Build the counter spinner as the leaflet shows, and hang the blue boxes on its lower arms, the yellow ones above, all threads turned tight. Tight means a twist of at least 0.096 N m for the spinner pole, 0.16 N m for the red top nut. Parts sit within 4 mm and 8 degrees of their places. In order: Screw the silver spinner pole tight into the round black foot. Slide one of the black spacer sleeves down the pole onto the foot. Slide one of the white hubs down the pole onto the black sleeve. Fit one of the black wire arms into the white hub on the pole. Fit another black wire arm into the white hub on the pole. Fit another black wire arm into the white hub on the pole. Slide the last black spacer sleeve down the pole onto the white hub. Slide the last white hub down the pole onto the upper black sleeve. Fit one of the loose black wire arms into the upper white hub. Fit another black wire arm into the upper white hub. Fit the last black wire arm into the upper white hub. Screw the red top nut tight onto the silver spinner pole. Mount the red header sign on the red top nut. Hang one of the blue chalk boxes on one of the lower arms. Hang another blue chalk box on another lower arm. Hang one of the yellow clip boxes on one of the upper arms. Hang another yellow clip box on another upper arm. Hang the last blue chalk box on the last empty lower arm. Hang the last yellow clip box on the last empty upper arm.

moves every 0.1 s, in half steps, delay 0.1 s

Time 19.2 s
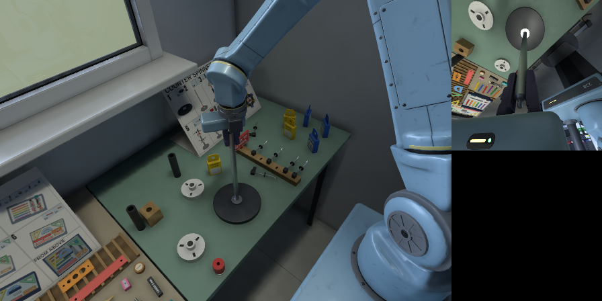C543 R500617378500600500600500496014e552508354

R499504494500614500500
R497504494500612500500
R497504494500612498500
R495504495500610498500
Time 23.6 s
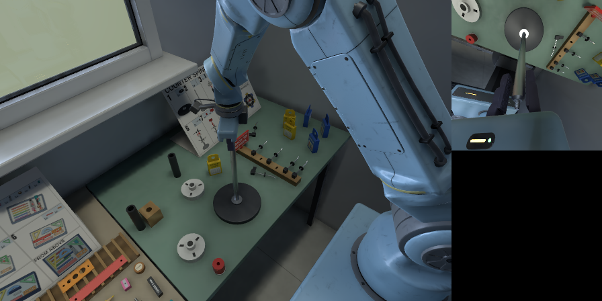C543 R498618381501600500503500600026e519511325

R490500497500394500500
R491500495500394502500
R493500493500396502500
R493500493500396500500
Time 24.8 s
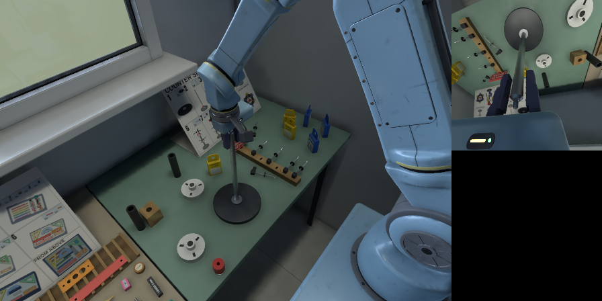C543 R496618376501600499442500419026e537506340

R511500495500396502500
R510500497500394502500
R512500502500394500500
R512500502500394500500
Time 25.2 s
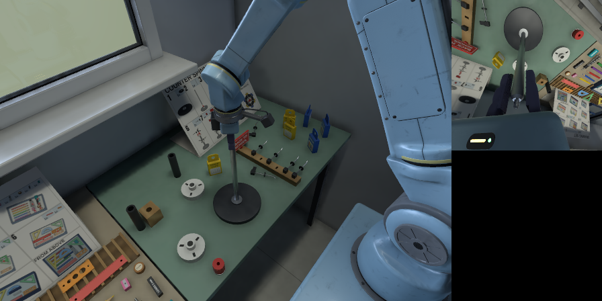C543 R498618375501600499509499400026e542506343

R510502503500396500500
R509500505500396500500
R507500509500394502500
R507500511500394502500
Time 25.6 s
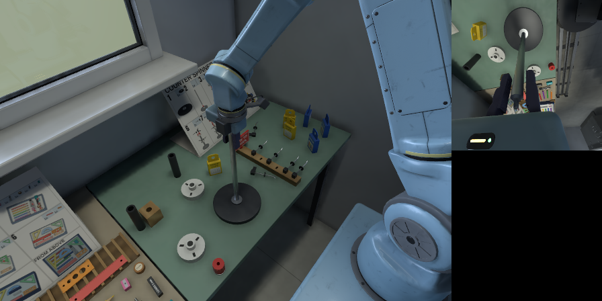C543 R500618376501600500578499437026e547506348

R505500511500394500500
R501500510500396500500
R497500508500412500500
R493500505500430500500
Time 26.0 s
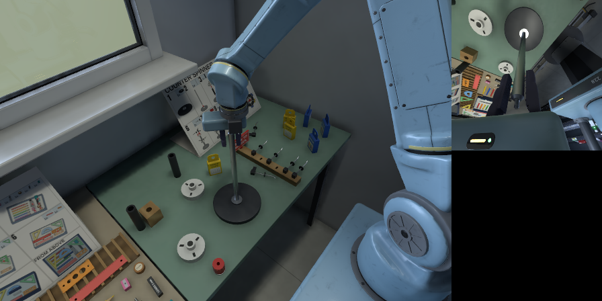C543 R500618378500600500599500511026e553508354

R494502503500460500500
R498500502498486500500
R500500500
hold
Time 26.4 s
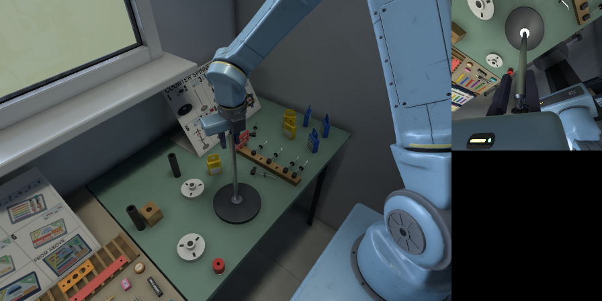C543 R500618379500600499593500536026e554510357

R500500500500502500474
R500500500
hold
hold
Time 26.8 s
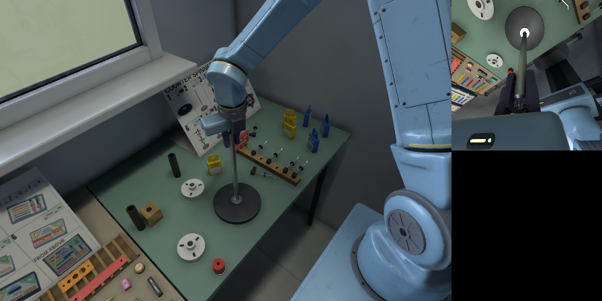C543 R499618379500600499593500536015e554510358

hold
hold
R500500500500506500500
R500500498500534500500
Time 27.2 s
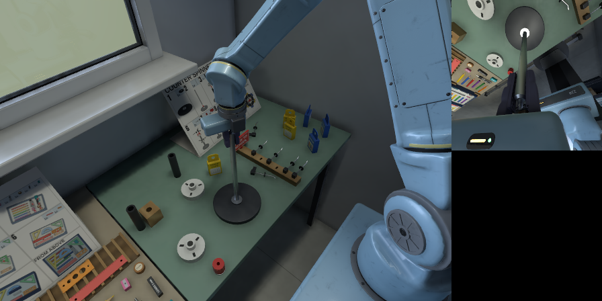C543 R499618379500600499594500534014e554510357

R501500496500568500500
R499500494502592500500
R499500492500606500500
R497500494500610500500
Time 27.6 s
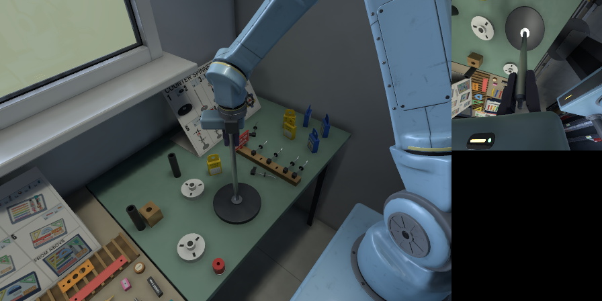C543 R499618378500600499598500481014e551508354

R495500493500610498500
R495500495500610498500
R495500495500610498500
R492500497500610498500
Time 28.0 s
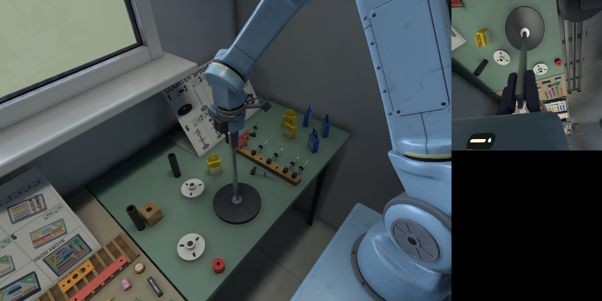C543 R499618376500600500541500409014e545506346

R492500499500610498500
R492500499500610498500
R492500501498612498500
R494500503498610500500
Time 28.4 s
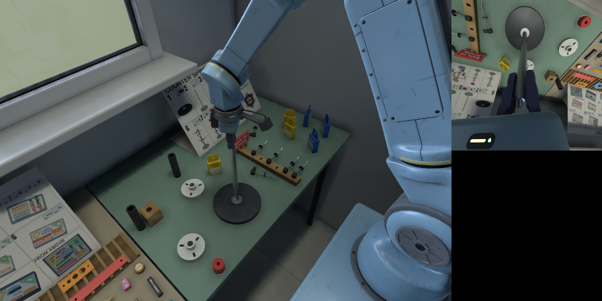C543 R497618376500600500469500405014e540506342

R494500503498610500500
R493500505498610500500
R495500505498612500500
R497500506498610500500
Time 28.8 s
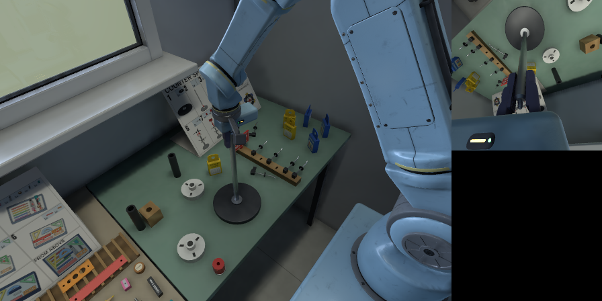C543 R496618377500600500408500460014e535506338

R499500506498610500500
R501500506498610500500
R501500506498610500500
R503500505498610500500
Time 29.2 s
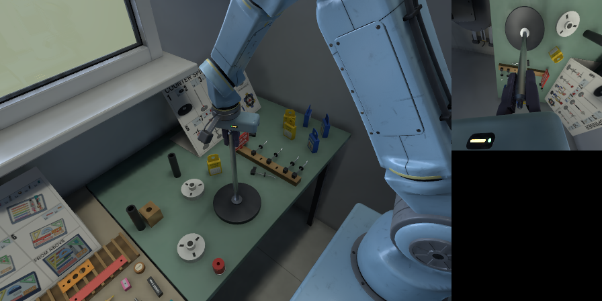C543 R496618379501600500414501552014e527508332

R504500503498610502500
R504500503498610502500
R504500501498610502500
R506500499498612502500
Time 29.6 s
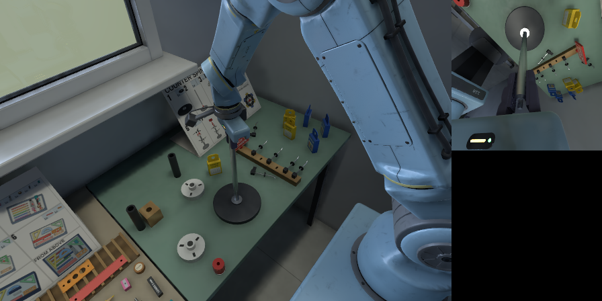C543 R498618380501600500481500598014e521510326

R506500499500612502500
R505500497500610502500
R505500495500610502500
R503500494500610502500e472516472
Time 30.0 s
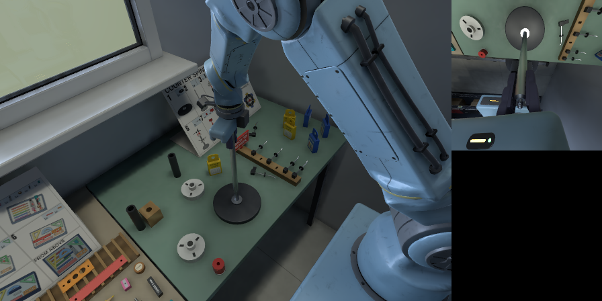C543 R499618380501600500561500579014e514513319

R501500492500608502500
R501500492500594502500
R499500494500574502500
R499500496500542500500
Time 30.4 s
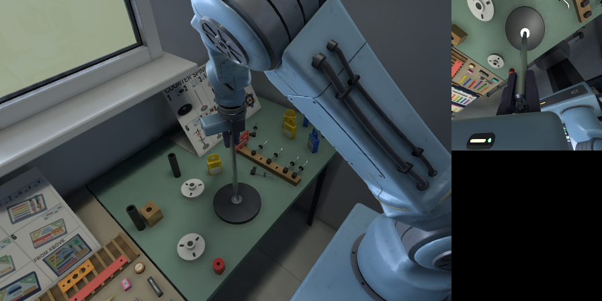C543 R500618379501600500598499520014e507518313

R498500498500514502500
hold
hold
R496500497500498502511
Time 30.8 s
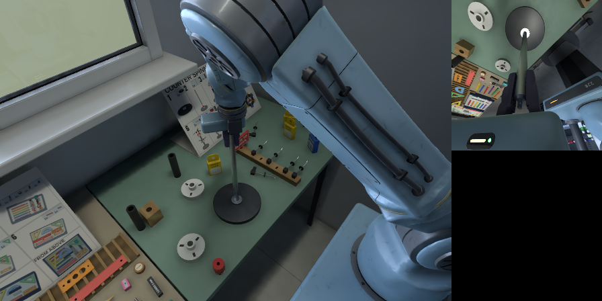C543 R500618378501600500599499513014e506518313

hold
hold
R498500500
R498500500500492500500
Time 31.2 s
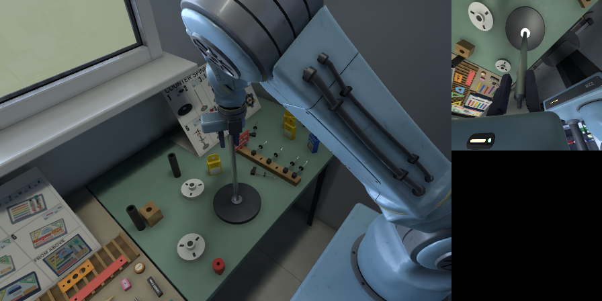C543 R500618378500600500599500513026e506518313

R502500502500462500500
R503500506500428500500
R501500510500406500500
R497500510500394500500
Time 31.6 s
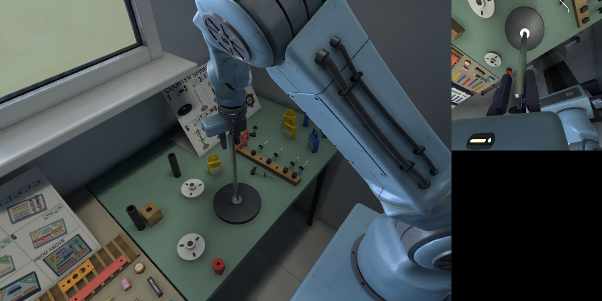C543 R500618379501600500588499547026e509516315

R493500507500388502500
R491500507500390502500
R489500505500390500500
R490500503500390500500
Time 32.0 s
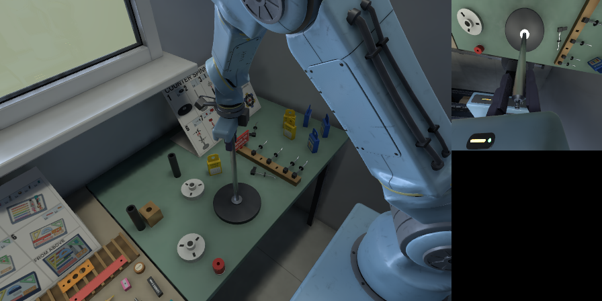C543 R498618381500600500523500597026e517511323

R490498499500390500500
R490500497500390500500
R491500493500390500500
R491500493500390500500
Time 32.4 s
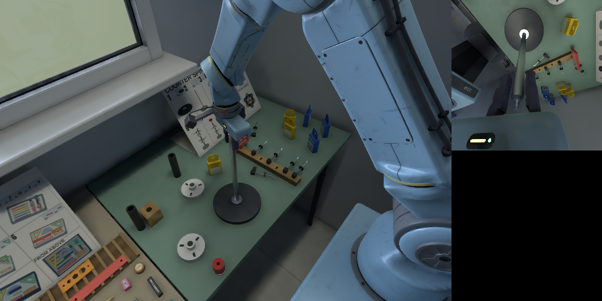C543 R496618380500600499442501582026e524509330

R493500491500390500500
R495500489500390500500
R499500490500390500500
R501500490500392500500
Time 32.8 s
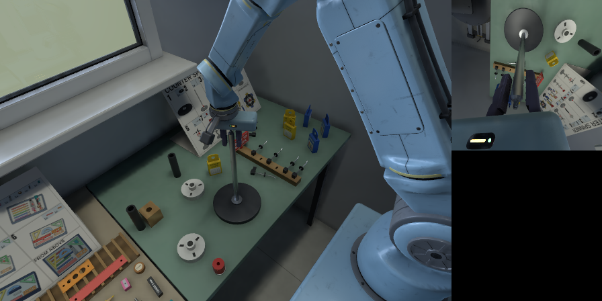C543 R495618378500600499400500500026e531507335

R502500488500392500500
R504500488500390500500
R507500491500390500500
R509500493500390500500
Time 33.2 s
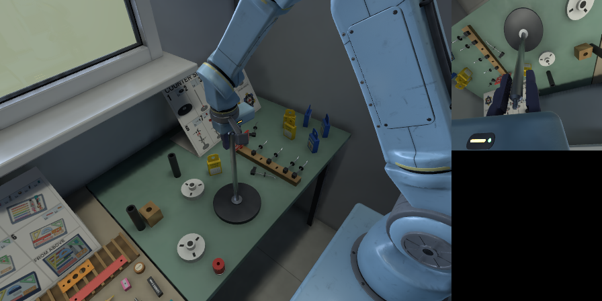C543 R496618376501600499433500425026e536506339

R511500495500390500500
R510500497500388502500
R512500500500392502500
R512500502500390500500
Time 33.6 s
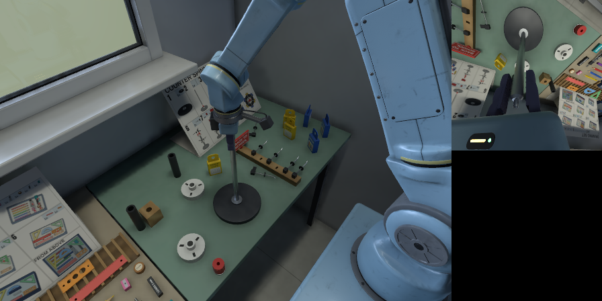C543 R498618375500600499511499401026e542506344

R512500504500388500500
R509500505500390500500
R509500509500390500500
R507500511500390500500
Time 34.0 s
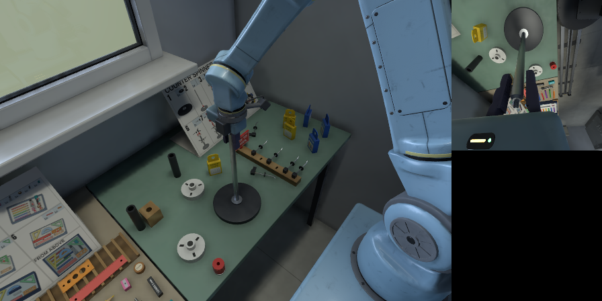C543 R500618376501600500582499443026e548507350

R505500511500390500500
R503500510500392500500
R497500508498406500500e525516536
R493502505498428500500
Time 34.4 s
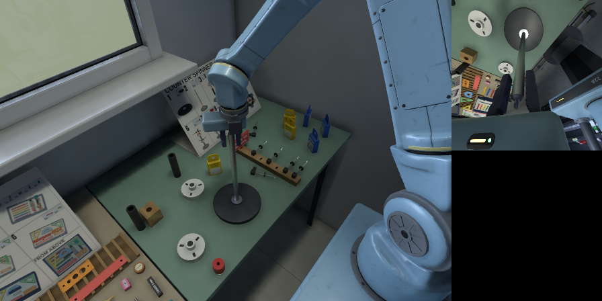C543 R500618378501600500598499519026e554509357

R494502503500460502500
R496500499500486502500
R500500500
hold
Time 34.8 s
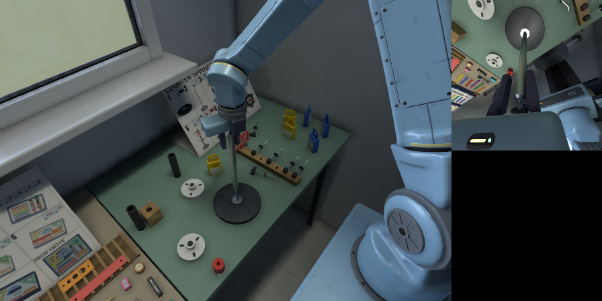C543 R499618379500600500593500537026e555510359

R500500500500502500474
hold
hold
hold
hold
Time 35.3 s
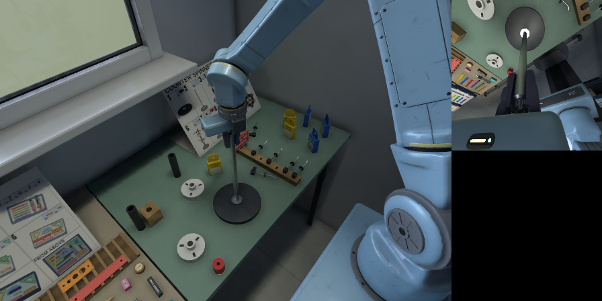C543 R499618379500600500593500536015e555510359

hold
R500500500500506500500
R500500498500534500500
R501500496500568500500
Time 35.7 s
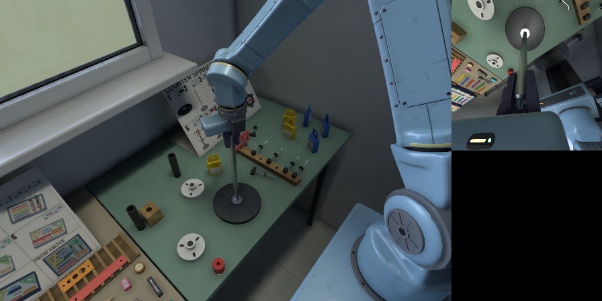C543 R499618379500600500595500532014e554510358

R499500494500592500500
R499500492500604500500
R497500494500610500500
R495500493500612500500
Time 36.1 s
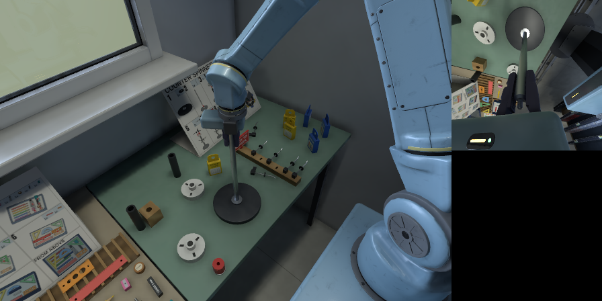C543 R499618377500600500596500472014e551508353

R495500495500610500500
R493500495500610500500
R492500497500610500500
R492500499500610500500
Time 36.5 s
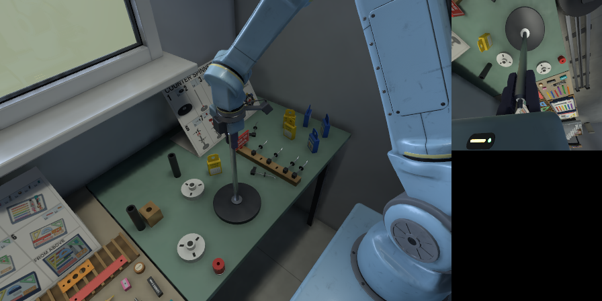C543 R498618376500600500532500405014e544506346

R492500501500612500500
R492500501500612500500
R494500503500610500500
R494500503498608500500
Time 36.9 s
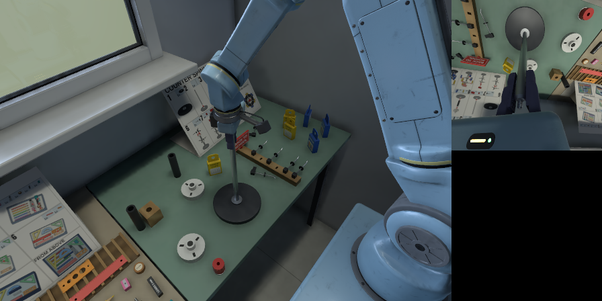C543 R497618376501600500450500413014e538506341

R495500505500610500500
R495500505500610500500
R497500506498610500500
R499500506498612500500
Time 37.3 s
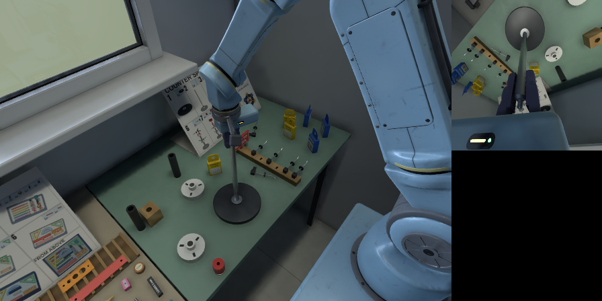C543 R496618378501600500402501479014e532507336

R501500506498612500500
R501500506498610500500
R503500505498610500500
R504500503498610500500
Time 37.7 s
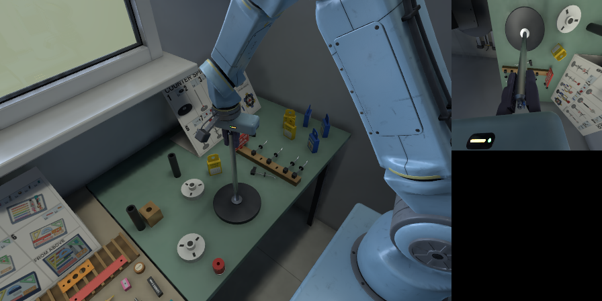C543 R496618379501600500414501551014e528508333

R504500503498610500500
R506500501498612500500
R506500499500608500500
R504500499500610502500
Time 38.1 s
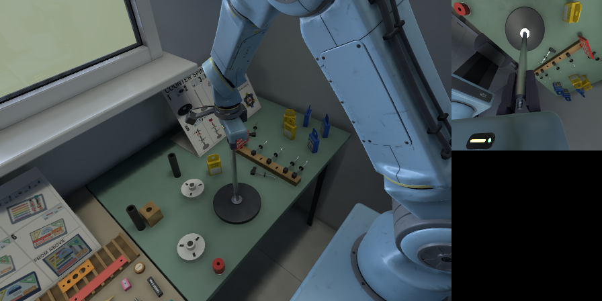C543 R498618380501600500492500600014e520510326

R505500497498610502500
R505500495500610502500
R503500494500610500500
R501500492500608500500
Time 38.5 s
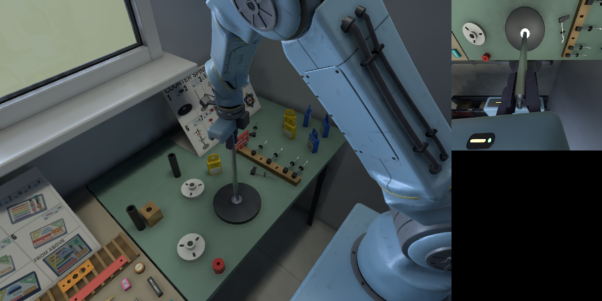C543 R499618380501600500561500580014e515513320

R501500492500594502500
R499500494500574502500
R499498496500540500500
R498498498500514502500
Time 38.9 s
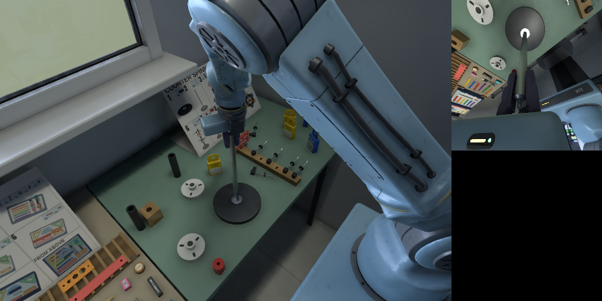C543 R500618379501600500598499521014e507518313

hold
hold
R496498499500498502511
hold
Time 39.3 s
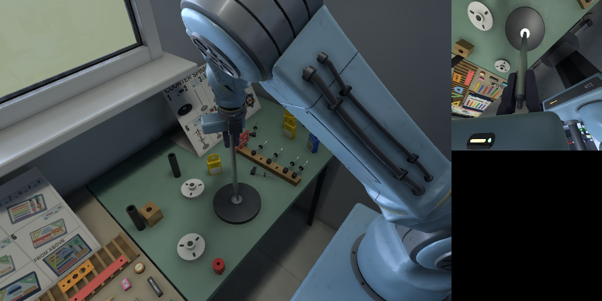C543 R500618378501600500599499514015e506518313

hold
R498500498
R498500500500492500500
R500500502500462500500
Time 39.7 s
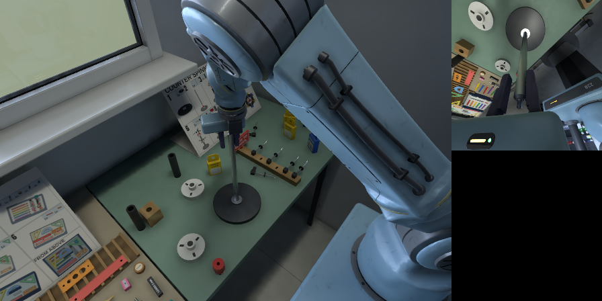C543 R500618378500600500599500514026e506518313

R503500506500430500500
R501500510500406500500
R497500510500394500500
R493500509500388500500
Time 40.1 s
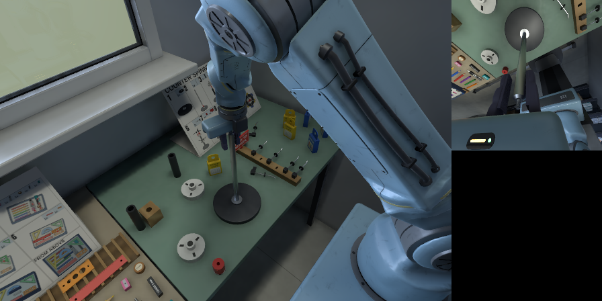C543 R500618380501600500583499556026e511515317

R491500507500388500500
R490500503498390500500
R490498501498392500500
R490498501500390500500
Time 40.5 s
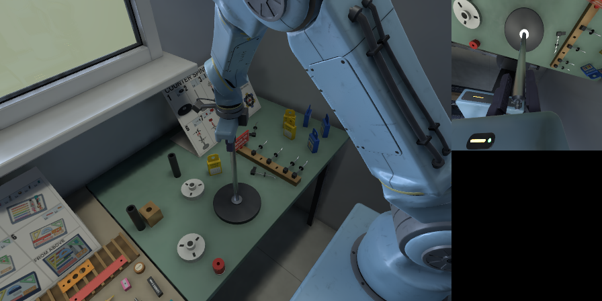C543 R498618381501600499501501600026e520510327

R490500497500390500500
R491500495500388500500
R491500493500390500500
R493500491500390500500
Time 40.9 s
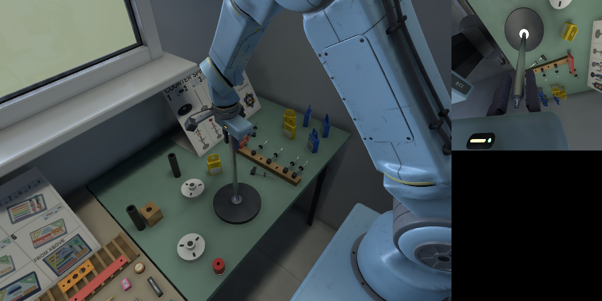C543 R496618380501600500426501567026e526509332

R495500489500390500500
R499500490500390500500
R502500488500392500500
R504500488500390500500
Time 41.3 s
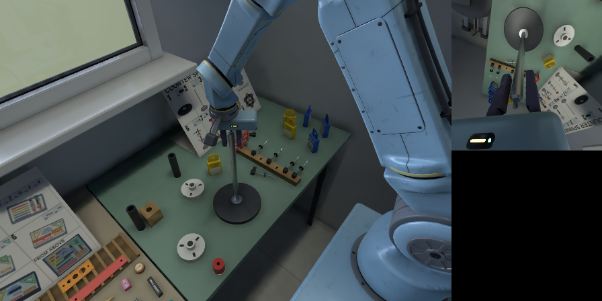C543 R495618378501600500400501500026e530507335

R505500491500390500500
R507500491500390500500
R507500493500390500500
R509500495500390500500
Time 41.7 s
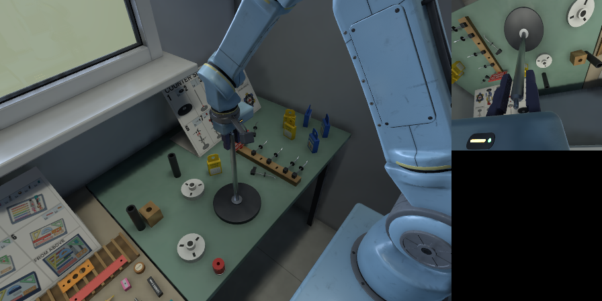C543 R496618376501600500442500418026e538506341

R510500497500392500500
R512500500500392500500
R512500502500390500500
R512502504498390500500
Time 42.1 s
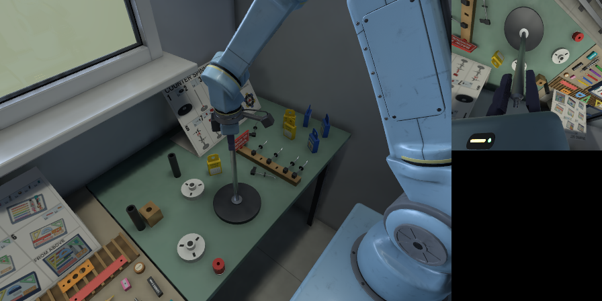C543 R498618375501600500522500402026e544506345

R511500506498390500500
R509500509500390500500
R507500509500390502500e534510535
R505500511500390502500
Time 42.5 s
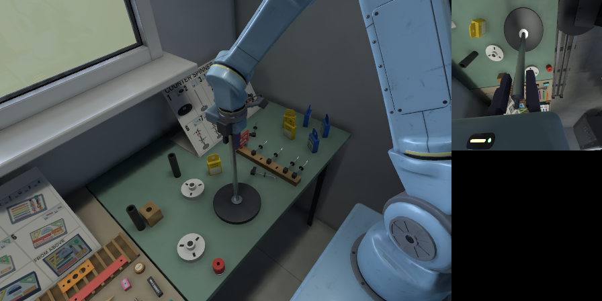C543 R500618376501600500588499452026e550508352

R502500512500392500500
R495500507500406500500
R491502505500426500500
R495500503500458500500
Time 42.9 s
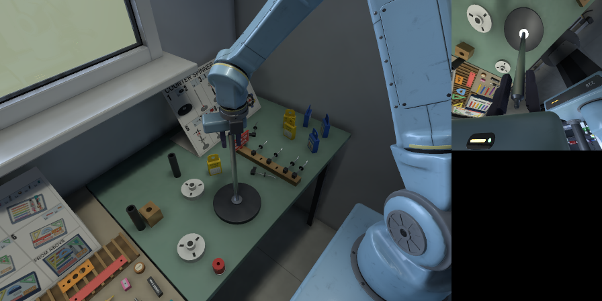C543 R500618378500600500597500525026e555510358

R498500500500486500500
hold
hold
R500500500498502500474
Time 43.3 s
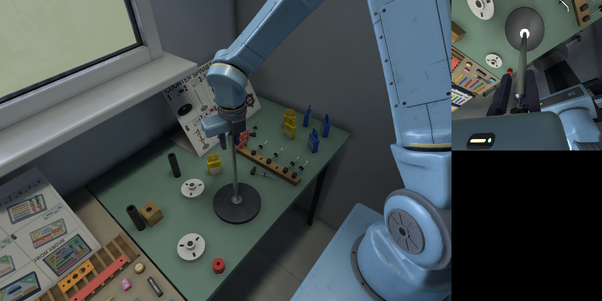C543 R499618379500600500593500537026e555511359

hold
R500500502500500500500
hold
hold
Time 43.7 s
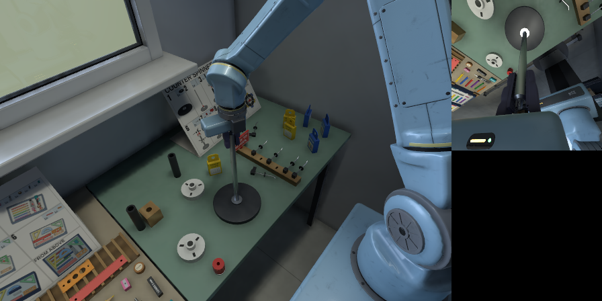C543 R499618379500600499593500537015e555511359

hold
R500500500502506500500
R500500498502536500500
R501500496500568500500
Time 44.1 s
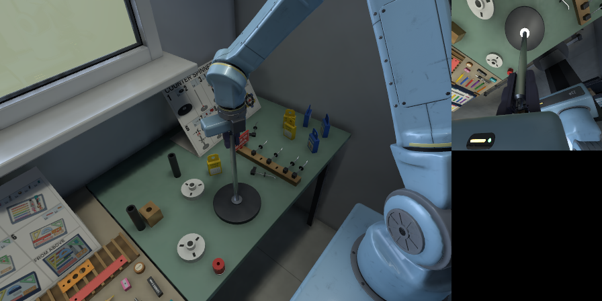C543 R499618378500600499595500532014e554510358

R499500494502592500500
R499500494502604500500
R497500494500608500500
R495500493500608498500
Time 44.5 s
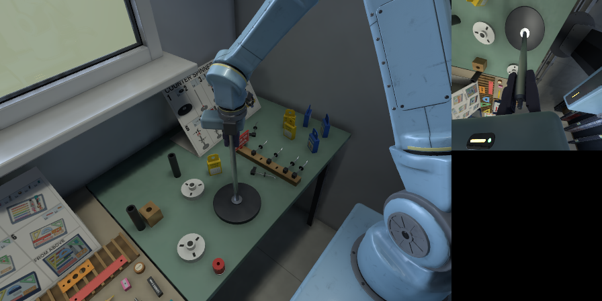C543 R499618377500600499596500471014e551508354

R495500495500610498500
R495500495500610498500
R492500497500610498500
R492500499500612498500
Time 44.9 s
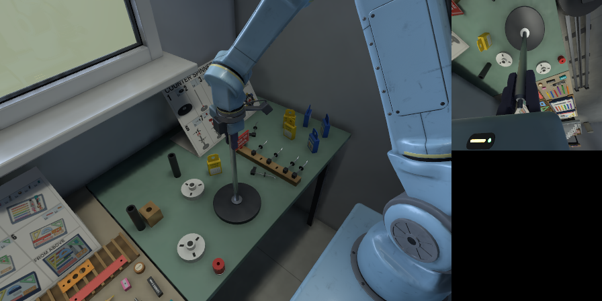C543 R498618376500600500543500410014e545507348

R492500501500610498500
R494500501498610498500
R494500503498610498500
R494500503498608498500
